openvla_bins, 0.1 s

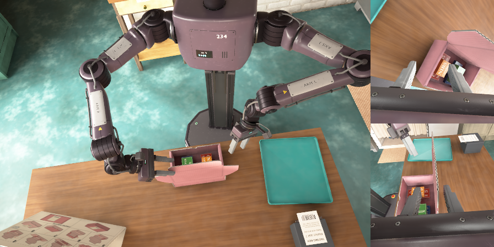R -54 161 1005, 90 13 41, 10 86 -50, 41. L 215 101 1116, -21 76 62, -79 24 -56, 59. Base. Camera 1207, -12 -47 -88

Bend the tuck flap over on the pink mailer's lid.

128 128 128 128 128 128 2 127 128 128 128 128 128 137 128 128 128
